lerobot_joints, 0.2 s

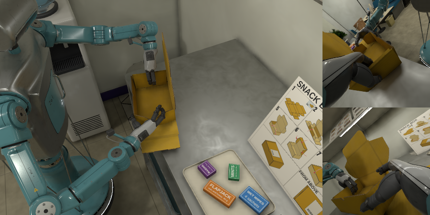R joints 23 46 -32 110 129 -14 -11, 512 -109 917, 9 98 -16, 97 -4 25, 96, tips 15 -12 123, 21 105 125, 4 107 125. L joints 69 27 -44 80 84 -88 -50, 550 119 884, 0 1 -100, 2 100 1, 11, tips 15 -42 122, 20 -67 124, 4 -67 124. Torso joints 228. Base. Camera 546 -907 1788, 2 68 -73, 99 -12 -8
{"right_j1.pos": 23.4, "right_j2.pos": 45.7, "right_j3.pos": -31.7, "right_j4.pos": 109.6, "right_j5.pos": 128.5, "right_j6.pos": -13.5, "right_j7.pos": -10.5, "right_grip.pos": 100, "right_thumb_x.pos": 15.1, "right_thumb_y.pos": -12.0, "right_thumb_z.pos": 122.7, "right_index_x.pos": 21.2, "right_index_y.pos": 104.7, "right_index_z.pos": 124.6, "right_middle_x.pos": 3.8, "right_middle_y.pos": 107.2, "right_middle_z.pos": 125.2, "left_j1.pos": 69.3, "left_j2.pos": 26.6, "left_j3.pos": -44.3, "left_j4.pos": 80.5, "left_j5.pos": 84.2, "left_j6.pos": -88.4, "left_j7.pos": -50.2, "left_grip.pos": 11, "left_thumb_x.pos": 15.4, "left_thumb_y.pos": -41.7, "left_thumb_z.pos": 122.0, "left_index_x.pos": 20.4, "left_index_y.pos": -66.9, "left_index_z.pos": 123.9, "left_middle_x.pos": 3.9, "left_middle_y.pos": -67.5, "left_middle_z.pos": 123.7, "t1.pos": 228.2, "forward.pos": 0.0, "left.pos": 0.0, "turn_left.pos": 0.0}

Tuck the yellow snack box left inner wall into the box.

{"right_j1.pos": 23.8, "right_j2.pos": 45.9, "right_j3.pos": -32.4, "right_j4.pos": 109.1, "right_j5.pos": 128.7, "right_j6.pos": -13.8, "right_j7.pos": -9.9, "right_grip.pos": 100, "right_thumb_x.pos": 15.0, "right_thumb_y.pos": -12.0, "right_thumb_z.pos": 122.7, "right_index_x.pos": 21.4, "right_index_y.pos": 106.3, "right_index_z.pos": 124.0, "right_middle_x.pos": 0.0, "right_middle_y.pos": 104.1, "right_middle_z.pos": 125.3, "left_j1.pos": 69.5, "left_j2.pos": 26.3, "left_j3.pos": -44.3, "left_j4.pos": 80.3, "left_j5.pos": 84.1, "left_j6.pos": -88.3, "left_j7.pos": -50.1, "left_grip.pos": 0, "left_thumb_x.pos": 17.7, "left_thumb_y.pos": -62.0, "left_thumb_z.pos": 112.4, "left_index_x.pos": 20.4, "left_index_y.pos": -54.2, "left_index_z.pos": 119.9, "left_middle_x.pos": 4.9, "left_middle_y.pos": -61.7, "left_middle_z.pos": 121.7, "t1.pos": 228.0, "forward.pos": 0.1, "left.pos": -0.2, "turn_left.pos": 0.0}
